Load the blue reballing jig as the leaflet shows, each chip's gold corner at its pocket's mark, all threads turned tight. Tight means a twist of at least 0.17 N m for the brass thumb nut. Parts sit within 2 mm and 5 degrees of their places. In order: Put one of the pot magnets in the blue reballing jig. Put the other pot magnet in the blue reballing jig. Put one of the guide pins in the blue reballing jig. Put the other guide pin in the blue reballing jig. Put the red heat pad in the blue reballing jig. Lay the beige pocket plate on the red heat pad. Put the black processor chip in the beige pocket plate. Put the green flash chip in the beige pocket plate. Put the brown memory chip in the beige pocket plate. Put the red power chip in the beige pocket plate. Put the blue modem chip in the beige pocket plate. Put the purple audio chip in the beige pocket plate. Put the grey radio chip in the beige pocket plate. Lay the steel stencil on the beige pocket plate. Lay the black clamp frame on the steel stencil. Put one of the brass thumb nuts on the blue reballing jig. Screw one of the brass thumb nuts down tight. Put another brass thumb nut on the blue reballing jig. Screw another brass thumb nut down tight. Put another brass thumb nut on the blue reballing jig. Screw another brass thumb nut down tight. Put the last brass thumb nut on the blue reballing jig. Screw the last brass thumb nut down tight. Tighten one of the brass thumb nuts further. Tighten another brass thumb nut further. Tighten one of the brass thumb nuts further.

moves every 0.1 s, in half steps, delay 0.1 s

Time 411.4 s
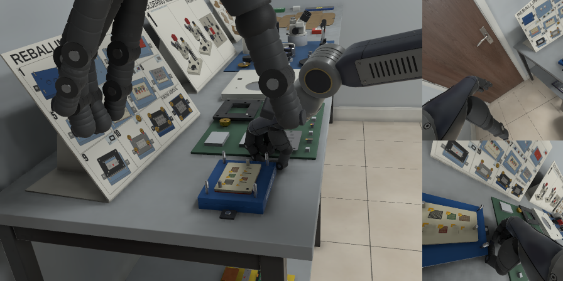C525 R514601433499600502434498575004t518533606i518561607m507543574r490540566l479539559e594536368 L491525312500600500596500472096t515512623i521394624m504394625r487393622l472396602e525495372

Rt500504500i500496500
Rt500498500i500500501
Rt501501499i501498499m500500498r500501499l500500499
Rt501502498i501497498m500500497r500500497l500500497
Rm500500497
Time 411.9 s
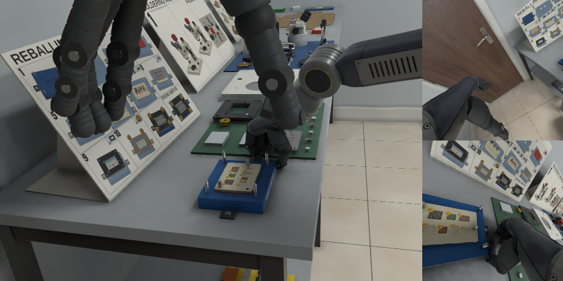C525 R514601434499600502434497575001t518535606i519558607m507544573r490540565l479539559e594536368 L491525312500600500596500472096t515512623i521394624m504394625r487393622l472396602e525495372

Rt500503499i500497499m500500497r500500497
Rm500500497r500500497l501501498
Rm500500497l501501498
Rm500500497r500500497l501501498
R503496500i501496499m500500497l500500498
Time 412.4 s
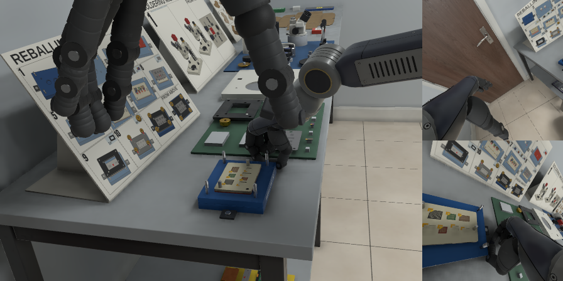C525 R514601434498600502434497575001t517535606i518558607m507544569r490540561l479540555e594536368 L491525312500600500596500472096t515512623i521394624m504394625r487393622l472396602e525495372

R503490500
R501474499t501504498m500500497r500501498l500501499
R501456499
R501438499499490501500
R498424493500472500500
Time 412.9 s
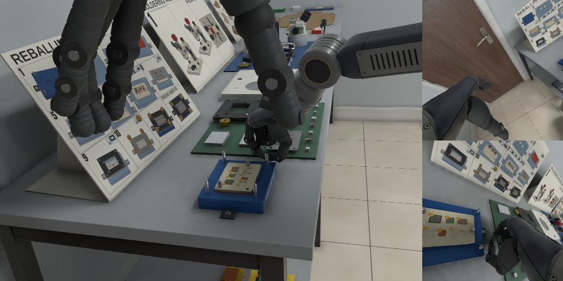C525 R514595433499600502434498575001t518535606i519557608m507544565r490541558l479541553e596536368 L491525312500600500596500472096t515512623i521394624m504394625r487393622l472396602e525495372

R497436486500446500500m500501500r499501499l500500499
R492468479500420500500e540546584
R489490476500406500500e526546595
R488498475499402501500e506540599
R488500475497402500500e488536604
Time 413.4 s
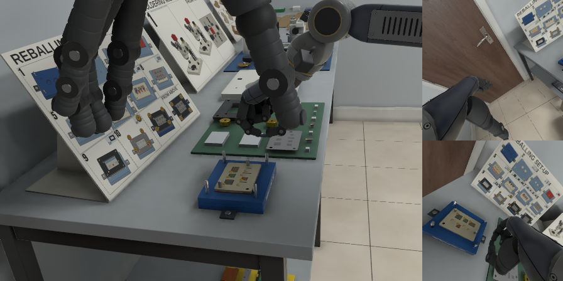C525 R511584428498600501402497519001t518535606i519557608m507545564r490542557l478541552e604546388 L491525312500600500596500472096t515512623i521394624m504394625r487393622l472396602e525495372

R488500475499402499500
R491500475500402500500
R491500475497402500500
R491500475497402500500
R489500476499402499500
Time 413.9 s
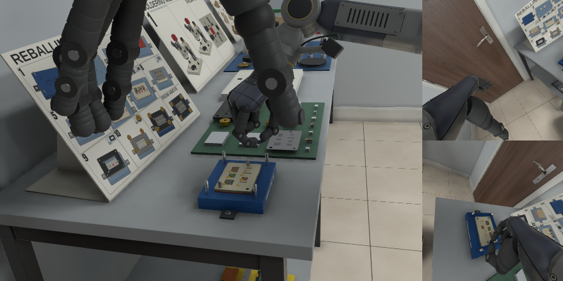C525 R508584421498600499426498433001t518535606i519557608m507545564r490542557l478541552e595550421 L491525312500600500596500472096t515512623i521394624m504394625r487393622l472396602e525495372

R489502476499402499500
R491502475499402499500
R489500473497404500500
R488498475497404500500e393442559
R489498473500404500500
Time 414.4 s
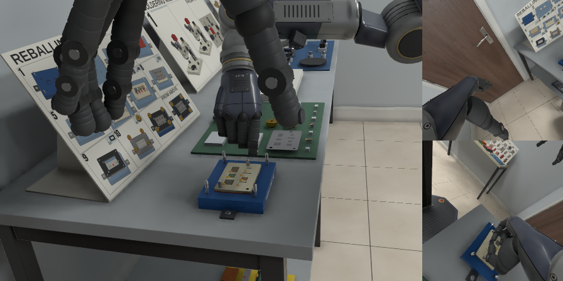C525 R505584414500600497509497400001t518535606i519557608m507545564r490542557l478541552e571539445 L491525312500600500596500472096t515512623i521394624m504394625r487393622l472396602e525495372

R489500473500404500500
R489500471500404500500
R488498472500404500500
R491508475500412500500
R494528480499428501500
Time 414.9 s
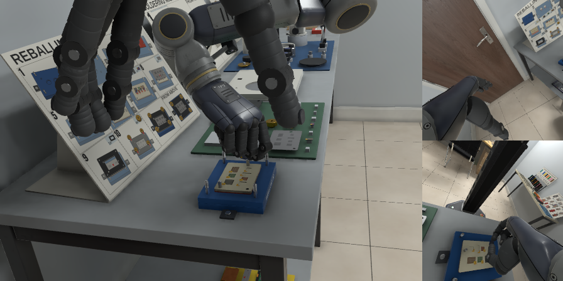C525 R502584407502600499579497439001t518535606i519557608m507545564r490542557l478541552e548527443 L491525312500600500596500472096t515512623i521394624m504394625r487393622l472396602e525495372

R498540487499454501500
R500540494500480500500
R501528499
R501512501
hold
